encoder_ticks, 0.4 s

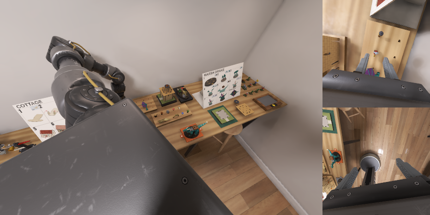R joints 131 33 -122 104 -75 30 156, 513 -280 449, 0 0 -100, 0 -100 0, 110. L joints 59 93 -107 100 -56 -9 78, 167 647 92, -23 7 -97, 32 95 0, 40. Torso joints 922. Base. Head 50 53. Camera 98 58 760, 39 47 -80, 77 -64 0
3534,2423,664,3232,1197,2394,3820,110,2719,3101,833,3189,1408,1942,2935,40,922,0,0,2048,2622,2647

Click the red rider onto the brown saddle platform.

3534,2423,664,3232,1197,2394,3820,110,2672,3065,796,3151,1497,1941,2938,40,922,0,0,2048,2621,2647
